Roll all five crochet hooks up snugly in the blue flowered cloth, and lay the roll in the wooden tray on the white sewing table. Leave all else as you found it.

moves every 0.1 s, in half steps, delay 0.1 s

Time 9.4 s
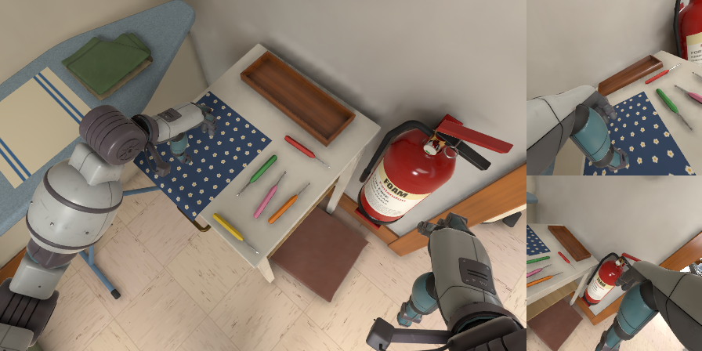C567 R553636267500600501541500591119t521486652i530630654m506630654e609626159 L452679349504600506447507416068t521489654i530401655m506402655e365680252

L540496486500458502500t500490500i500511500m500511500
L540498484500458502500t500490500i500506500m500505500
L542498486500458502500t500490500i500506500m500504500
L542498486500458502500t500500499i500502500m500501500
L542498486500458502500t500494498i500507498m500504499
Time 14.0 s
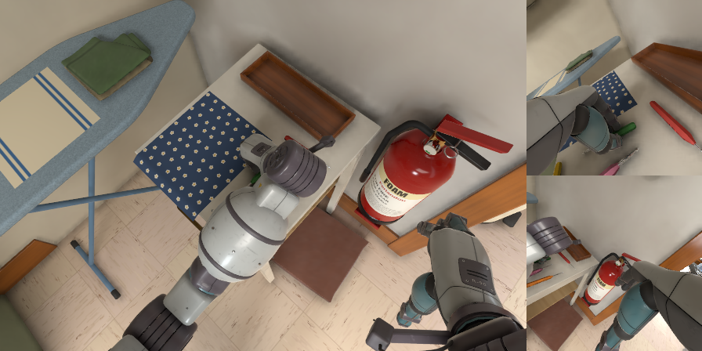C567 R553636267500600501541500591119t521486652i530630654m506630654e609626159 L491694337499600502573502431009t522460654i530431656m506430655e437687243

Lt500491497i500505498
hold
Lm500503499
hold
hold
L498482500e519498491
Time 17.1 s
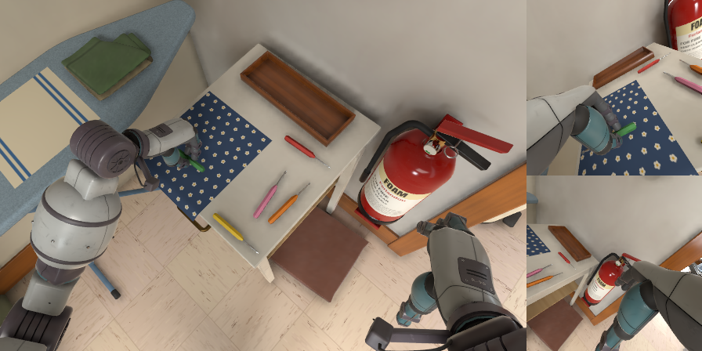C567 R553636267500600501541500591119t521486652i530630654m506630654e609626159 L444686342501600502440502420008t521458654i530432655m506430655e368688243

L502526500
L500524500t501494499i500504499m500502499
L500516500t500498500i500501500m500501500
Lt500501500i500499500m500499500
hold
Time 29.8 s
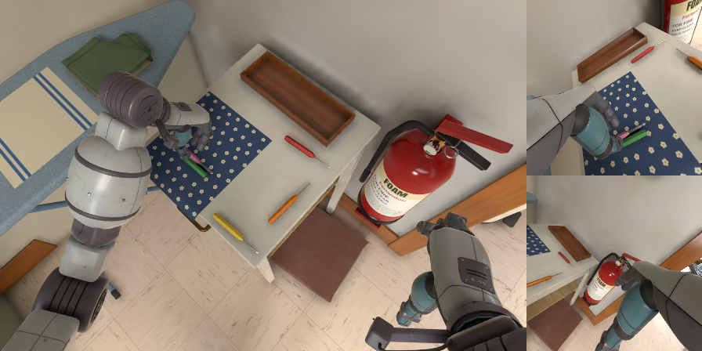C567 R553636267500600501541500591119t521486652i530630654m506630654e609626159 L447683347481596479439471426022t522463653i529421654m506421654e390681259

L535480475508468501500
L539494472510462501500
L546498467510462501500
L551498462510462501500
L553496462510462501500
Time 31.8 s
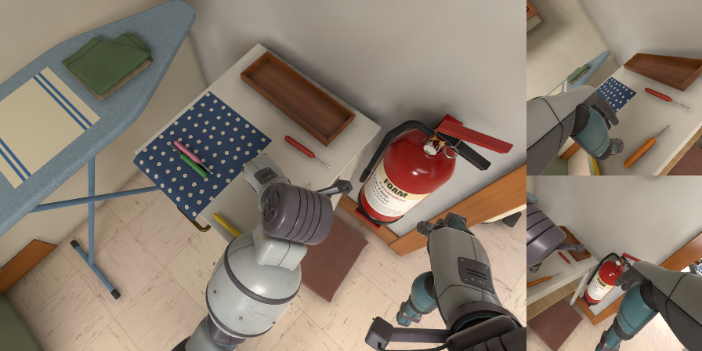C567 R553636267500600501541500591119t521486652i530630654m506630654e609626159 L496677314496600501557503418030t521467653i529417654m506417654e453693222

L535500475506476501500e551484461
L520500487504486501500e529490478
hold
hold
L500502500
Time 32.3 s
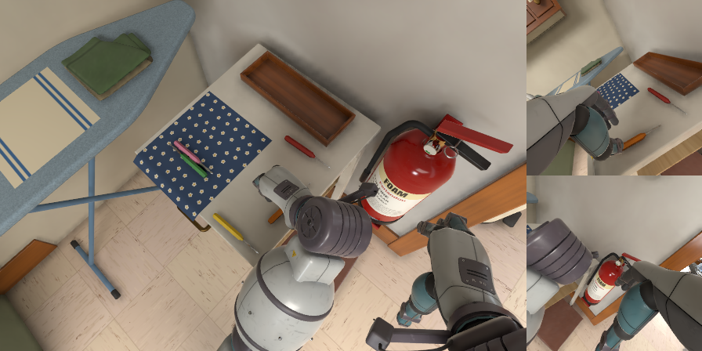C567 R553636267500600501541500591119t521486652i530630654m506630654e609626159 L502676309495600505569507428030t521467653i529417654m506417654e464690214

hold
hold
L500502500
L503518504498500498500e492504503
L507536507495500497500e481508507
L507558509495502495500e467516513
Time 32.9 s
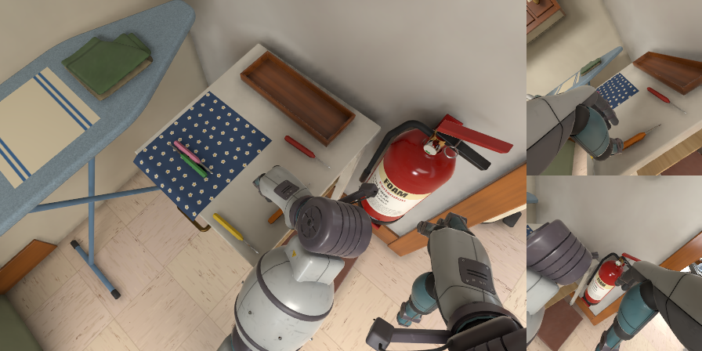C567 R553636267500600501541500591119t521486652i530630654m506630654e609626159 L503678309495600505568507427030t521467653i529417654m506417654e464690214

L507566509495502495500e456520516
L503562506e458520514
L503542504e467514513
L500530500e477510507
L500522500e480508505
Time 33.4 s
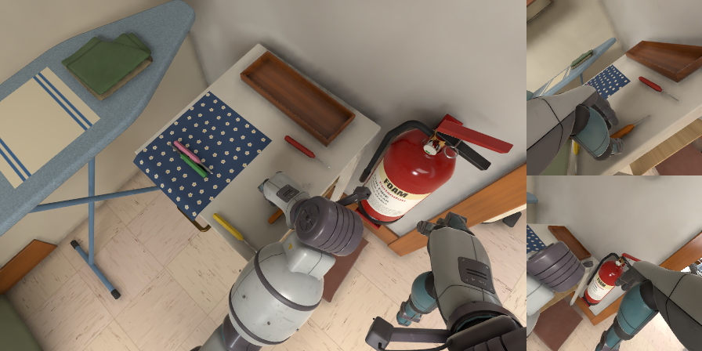C567 R553636267500600501541500591119t521486652i530630654m506630654e609626159 L504691311498600502568503427030t521467653i529417654m506417654e455694217

L500512500e488504504
hold
hold
Lt500498500i500501500m500502500
Lt500495500i500504500m500505500
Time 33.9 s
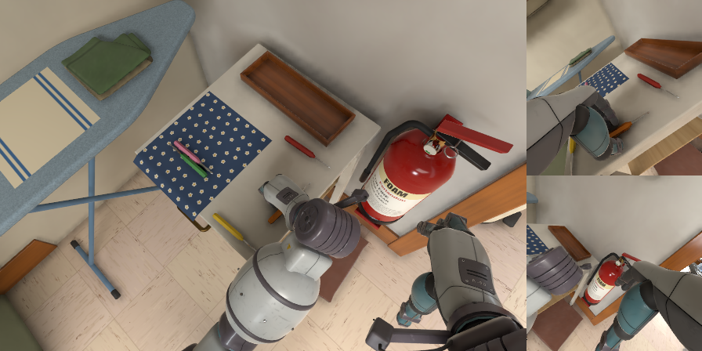C567 R553636267500600501541500591119t521486652i530630654m506630654e609626159 L504694311499600502568502427029t522467653i529417654m506417654e452695218

hold
Li500504500m500505500
Lt500496500i500504500m500505500
Lt500496500i500504500m500505500
Lt500496500i500504500m500505500
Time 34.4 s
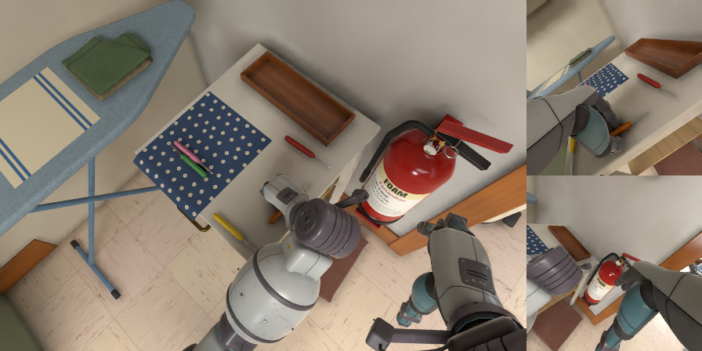C567 R553636267500600501541500591119t521486652i530630654m506630654e609626159 L504694311499600502568502427019t522463653i529423654m506425655e452695218

Lt500495500i500504500m500505500
Lt500495500i500504500m500505500
Lt500494500i500504500m500505500
Lt500496500i500505500m500506500
Lt500496499i500501500m500501499
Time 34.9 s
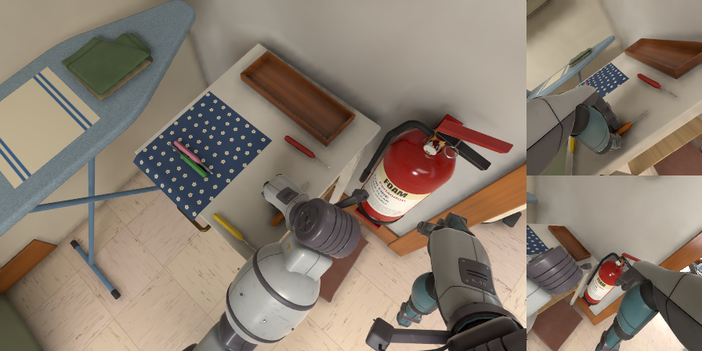C567 R553636267500600501541500591119t521486652i530630654m506630654e609626159 L504694311499600502568502427009t522459654i529429655m506431655e452695218

Lt500493498i500502499m500501499
Lt500492497m500501498
Lt500491498i500504499m500504499
hold
hold
hold
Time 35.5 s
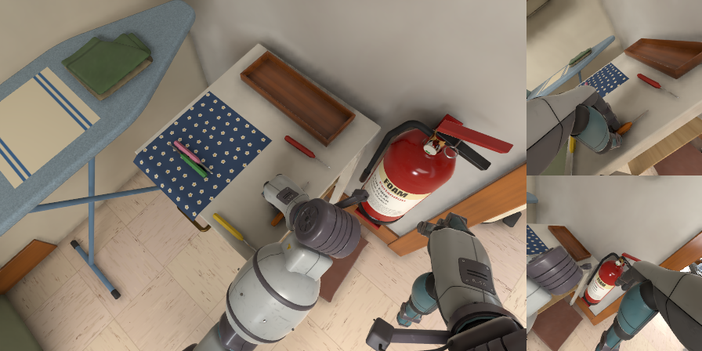C567 R553636267500600501541500591119t521486652i530630654m506630654e609626159 L504694311499600502568502427007t522458654i529429655m505432655e452695218

hold
L498484500e515494494
L498462500e531488490
L500444500498512500500e528484498
L496440503496524501500e512488512
L482446515494534501500e486494530
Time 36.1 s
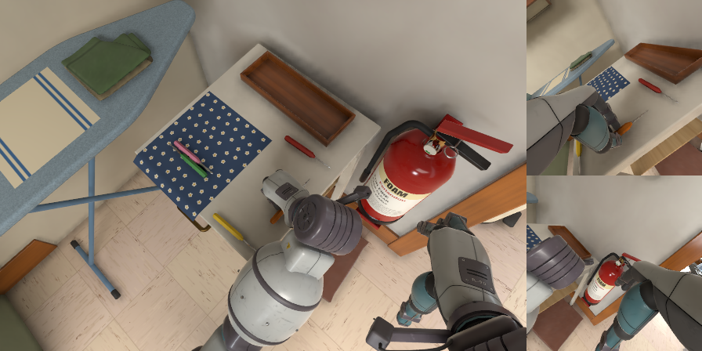C567 R553636267500600501541500591119t521486652i530630654m506630654e609626159 L504686311499600501564501423007t522457654i529429655m505432655e456693217

L467460525492536501500e466500543
L455478537490538499500e439504557
L449490541490538499500e418506566
L442498545492540499500e399504575
L438502547492540499500e391500574
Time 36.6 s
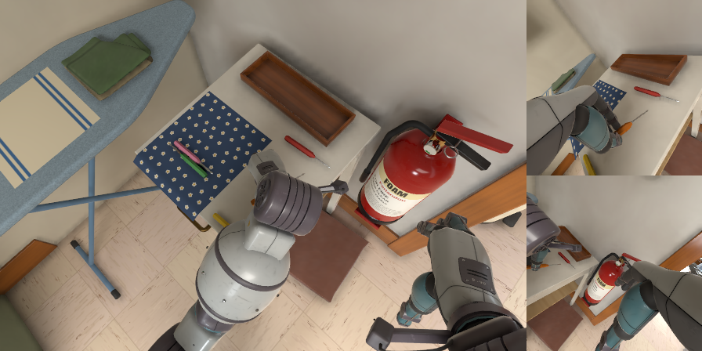C567 R553636267499600501541500591119t521486652i530630654m506630654e609626159 L495679318497600494537496407007t522457654i529429655m505432655e446693228

L434500550490538499500e403496560
L434498550490538497500e426494545
L436500547490538497500e429492540
L438502547492540499500e408486551
L436500549492538499500e388474562
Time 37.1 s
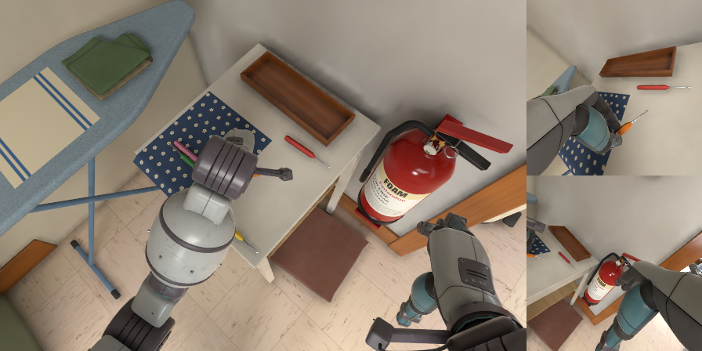C567 R553636267499600501541500591119t521486652i530630654m506630654e609626159 L479679329494599488504488401007t522457654i529429655m505432655e424692242

L434502550490538499500e395470555
L434500550490538497500e419472542
L438500549490538497500
L438502549492538497500
L438500549492538499500
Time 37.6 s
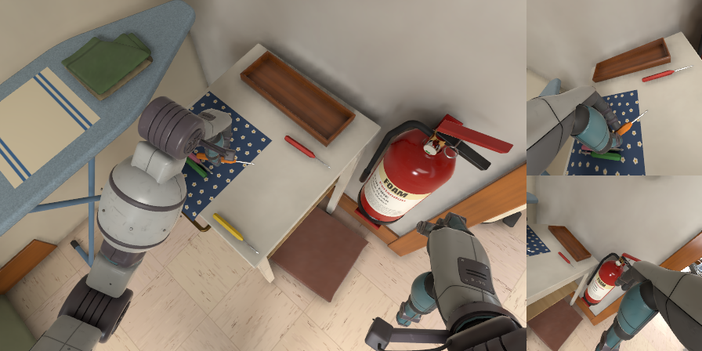C567 R553636267500600501541500591119t521486652i530630654m506630654e609626159 L463679341489598482471480406007t522457654i529429655m505432655e402685255

L436502547492538499500
L438502547492538499500
L445508540492538499500
L456514534492536499500
L473532522492534499500
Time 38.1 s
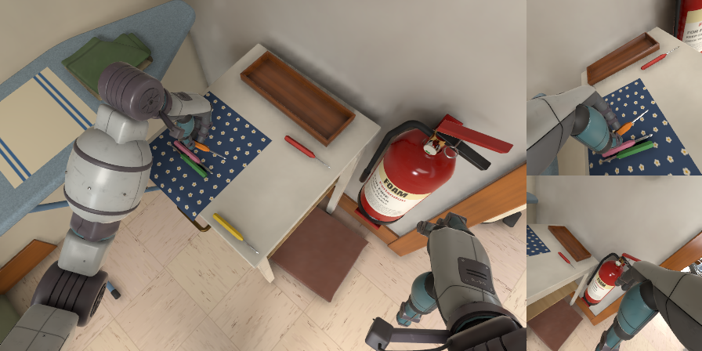C567 R553636267500600501541500591119t521486652i530630654m506630654e609626159 L448680352483597480442474423007t522457654i529429655m505432655e391678262

L486544512494530499500
L496544503496520501500
L498532502498508500500
L500526500
L500524500t500494498
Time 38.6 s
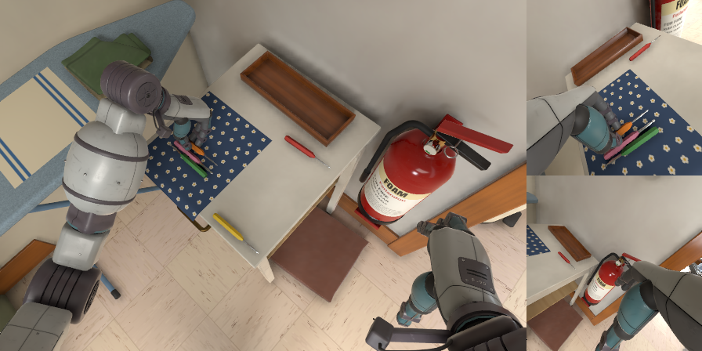C567 R553636267500600501541500591119t521486652i530630654m506630654e609626159 L445689355480596479429471436007t522457654i529429655m505432655e388676263

L502518498t500498500i500501500m500501500
L500506500t500501500i500499500m500499500
hold
Lt500501500i500499500m500499500
Li500499500m500499500
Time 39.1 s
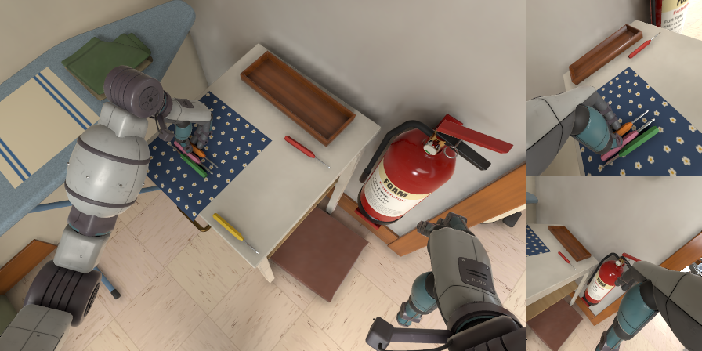C567 R553636267500600501541500591119t521486652i530630654m506630654e609626159 L445692354480596479429471435009t522459654i529428655m505431656e387677262

Lt500503500i500496500m500494500
Lt500505499i500493499m500491499
Lt500504499i500494500
Lt500502499
hold
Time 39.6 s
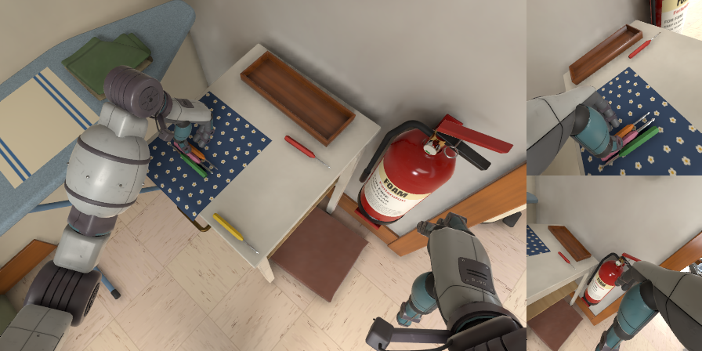C567 R553636267500600501541500591119t521486652i530630654m506630654e609626159 L445692354480596479429471435021t521463653i529422655m505422655e387677262

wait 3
L500478500
L503454494
L512434470503500495500
L524438440507498493500t500502501i500498500m500498500
L532456413511496490500t500504501i500496500m500495500
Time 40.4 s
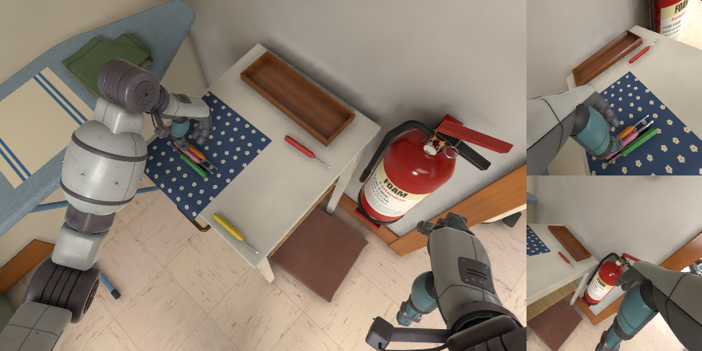C567 R553636267500600501541500591119t521486652i530630654m506630654e609626159 L446684353481596480429472435022t522463653i529421655m505421655e388676263

L540478397513494490500t500504500
L543494389512494488500e504566429
L545498389510494488500
L543498389510494488500
L545496389512494488500
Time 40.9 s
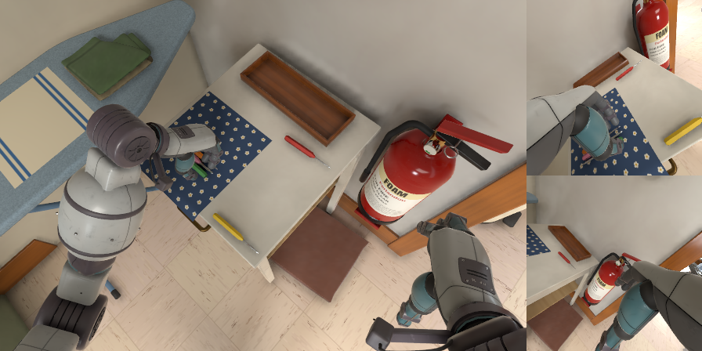C567 R553636267499600501541500591119t521486652i530630654m506630654e609626159 L456678329490599490430486429030t521467653i530417655m505416655e387690248

L543496391512494488500
L540496395510494488500
L533498417507496491500
L524498440505498493500
L512500470
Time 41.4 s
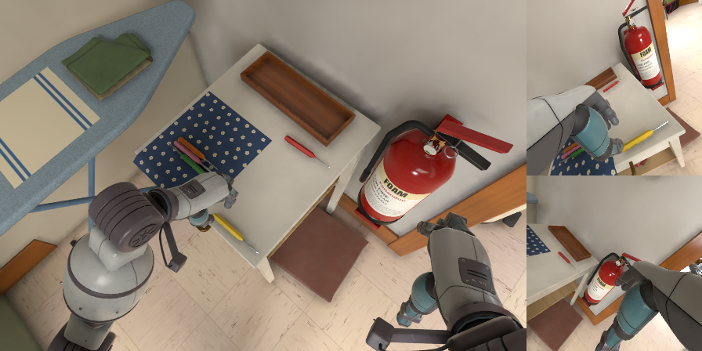C567 R553636267499600501541500591119t521486652i530630654m506630654e609626159 L467677303500600501434501425031t521468653i530417655m505416655e388701231

hold
hold
hold
hold
L504518497500498500500
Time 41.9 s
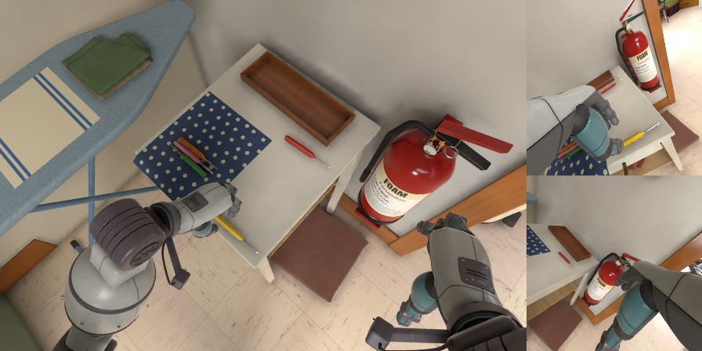C567 R553636267500600501541500591119t521486652i530630654m506630654e609626159 L468677300502600502434503425031t521468653i530417655m505416655e388702228

L505538495e497514466
L505560493
L505566495
L504562497
L500544500
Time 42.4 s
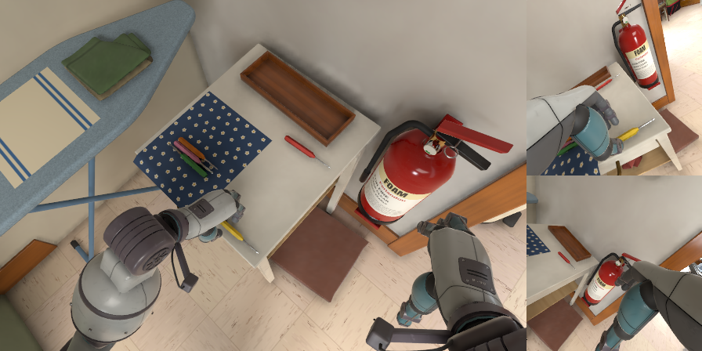C567 R553636267500600501541500591119t521486652i530630654m506630654e609626159 L469687299501600502434502425031t521468653i530417655m505416655e387705221

L500528500
L500524498
hold
L500506500
hold
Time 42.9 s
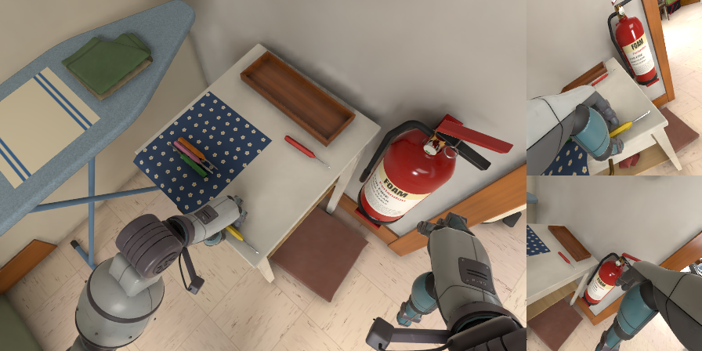C567 R553636267500600501541500591119t521486652i530630654m506630654e609626159 L469694299502600502434503425031t521468653i530417655m505416655e384707216

Lt500496500i500505500m500504500
Lt500494500i500506500m500506500
Li500506500
Lt500500499i500508499m500506500
Lt500501500i500507500m500506500
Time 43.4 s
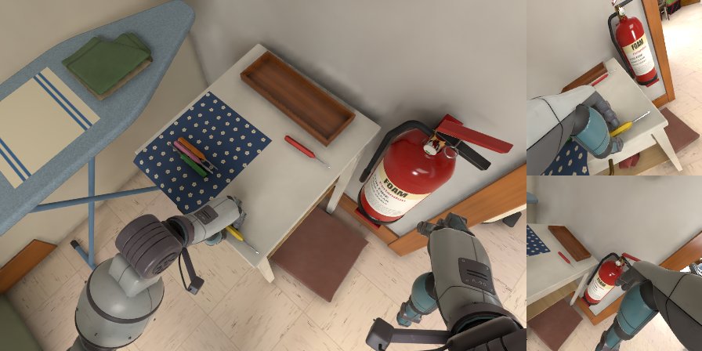C567 R553636267500600501541500591119t521486652i530630654m506630654e609626159 L469694298502600502434503425022t521464654i529422655m505422655e384707216

Li500507500m500506500
Li500507499m500506499
Li500509499m500506500
Li500508499m500505500
Lm500505500
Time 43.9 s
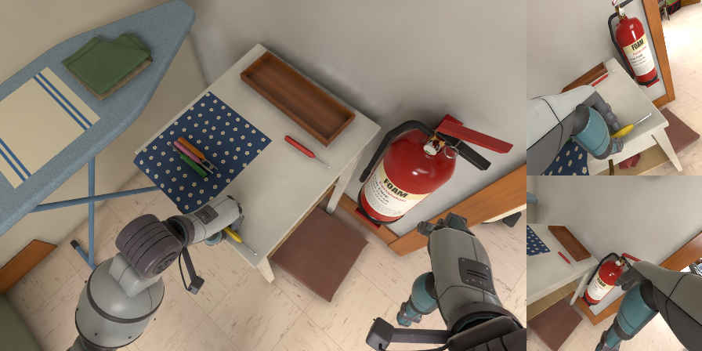C567 R553636267500600501541500591119t521486652i530630654m506630654e609626159 L469694299502600502434503425015t521466654i530431655m505431655e384707216

Lt500494499i500502499m501500499
Lt501491498i500503498m501500499
hold
Lt501491499i500504499m500502500
hold
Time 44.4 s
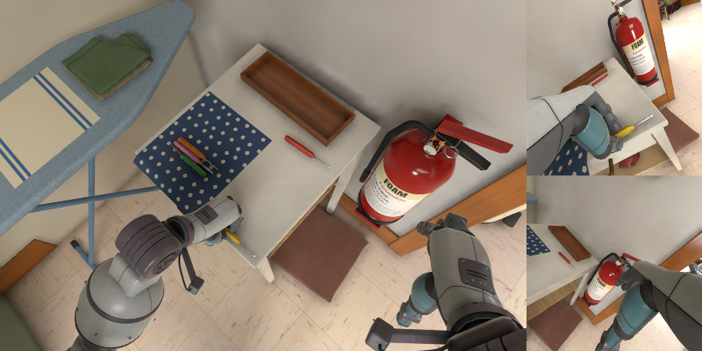C567 R553636267500600501541500591119t521486652i530630654m506630654e609626159 L469694298502600502434503425010t521464653i530434654m506433654e384707216

hold
hold
L500482502
L500460502
L495432511
L487422524
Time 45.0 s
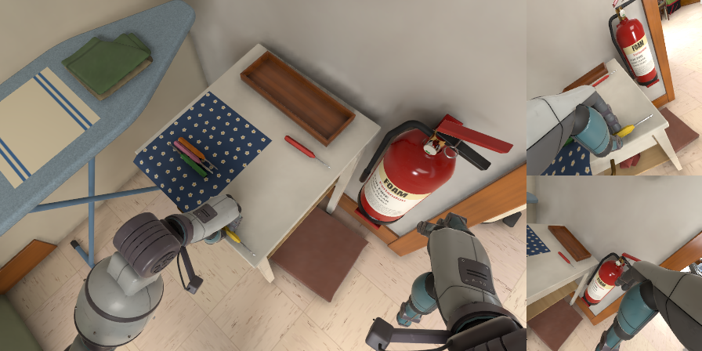C567 R553636267500600501541500591119t521486652i530630654m506630654e609626159 L469691299502600502434503425009t521463654i530434655m506433655e385706218

L469438555498498500500
L453470583
L443494601498498500500e484474547
L442500603500498500500e482474543
L444500603500498502500e482472543
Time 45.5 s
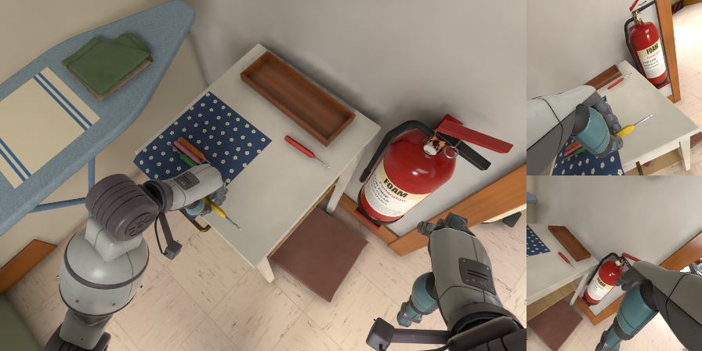C567 R553636267500600501541500591119t521486652i530630654m506630654e609626159 L461679313501600501435502424009t521463654i530434655m506433655e385700232

L442500603500498502500e480468545
L442500603
L443504601500498500500
L450514590
L460526572
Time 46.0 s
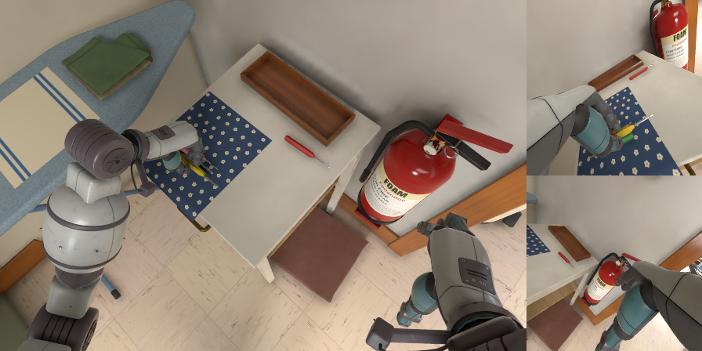C567 R553636267500600501541500591119t521486652i530630654m506630654e609626159 L448679336501600500436500423009t521463654i530434655m506433655e381692244

L478536542502498502500
L492536515
L500534500
L502528498t500495499i500503499m500502499
L502518498t500498500i500501500m500501500
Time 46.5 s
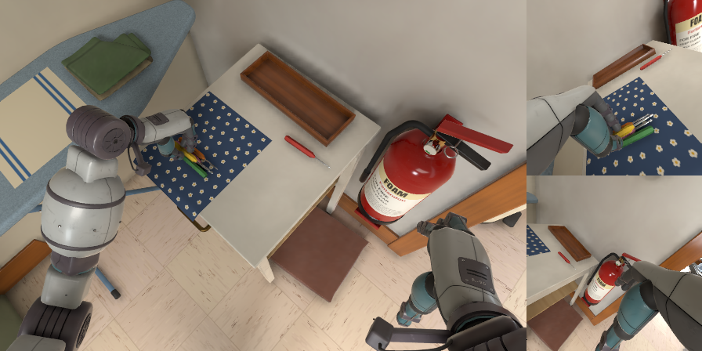C567 R553636267500600501541500591119t521486652i530630654m506630654e609626159 L441687349500600500437500422009t521463654i530434655m506433655e378690245

Lt500501500i500499500m500499500
L500500500
Lt500501500i500499500m500499500
Li500497500m500497500
Lt500503500i500491500m500491500
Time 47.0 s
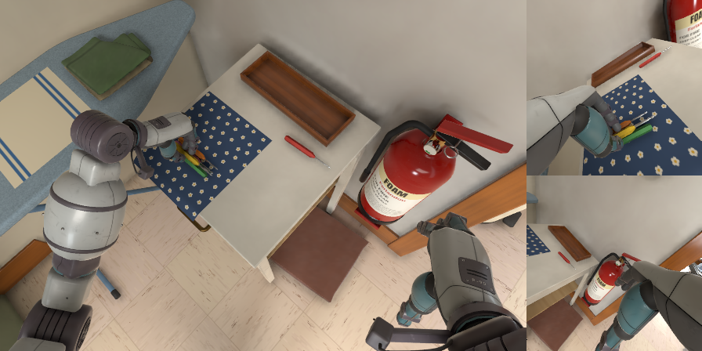C567 R553636267500600501541500591119t521486652i530630654m506630654e609626159 L441689349500600500437500422011t521464654i530433655m506432655e378691244

Lt500505499i500487500m500488499
Lt500507499i500487500m500488500
Lt500504500
Lt500501500
Lt500499500i500499500m500499500
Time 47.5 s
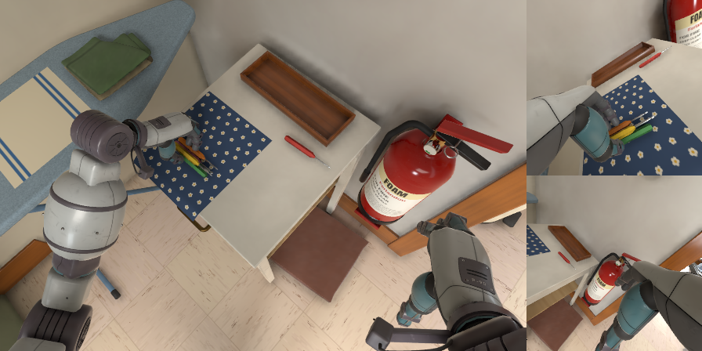C567 R553636267500600501541500591119t521486652i530630654m506630654e609626159 L441689349500600500437500422032t521470653i530418655m506418655e378691244

Lt500498500
Lt500497500
Lt500498500
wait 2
L502478500
L512456500t500498500i500503500m500502500
L543444502i500502500m500501500
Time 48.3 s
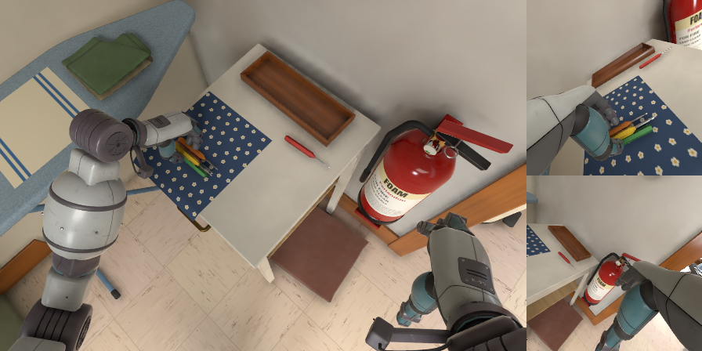C567 R553636267500600501541500591119t521486652i530630654m506630654e609626159 L441687349500600500437500422030t521467653i530417655m506417655e378691244

L577454501t500494499i500504499m500502499e559484534
L604470504t500499500i500501500m500501500
L614486504500502500500t500497499i500503499m500502499
L616496506502502498500t500501500i500499500m500501500
L616496504i500499500
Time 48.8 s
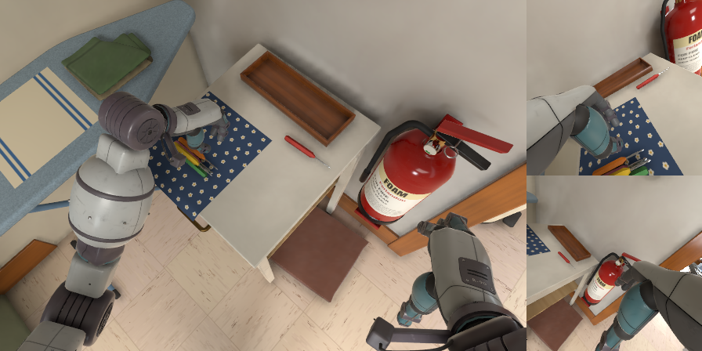C567 R553636267500600501541500591119t521486652i530630654m506630654e609626159 L463679350500600500436500423023t521463653i530421654m506420654e392687252

L616494504
L616494504
L618496504
L618496504502502498500e552470525
L616496504504502497500e529460536
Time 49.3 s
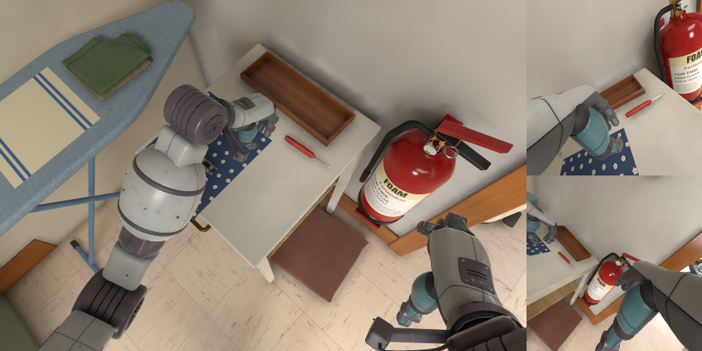C567 R553636267500600501541500591119t521486652i530630654m506630654e609626159 L492677351501600500436501423024t521464653i530420654m506420654e411682257

L606496505e520456540
L585498502e517460534
L561498502e508468527
L531500502e498482516
L510500501
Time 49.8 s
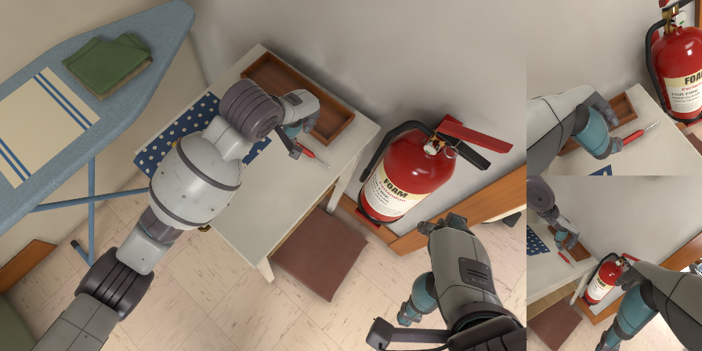C567 R553636267500600501541500591119t521486652i530630654m506630654e609626159 L514677352501600502436502424024t521464653i530420654m506420654e417672266

hold
hold
hold
L496518503t500499500
L495538505t500496500i500503500m500501500
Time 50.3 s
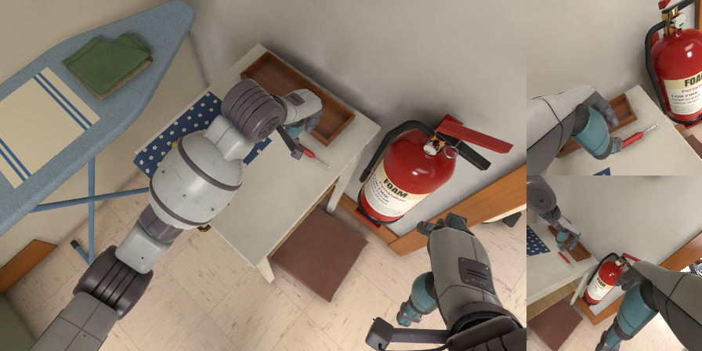C567 R553636267500600501541500591119t521486652i530630654m506630654e609626159 L514677352502600502435503424024t521464653i530420654m506420654e417671266

L493562505t500499500i500501500m500499500
L495568505t500497500i500503500m500501500
L496560503t500502500i500499500m500500501
L498542502
L500530500
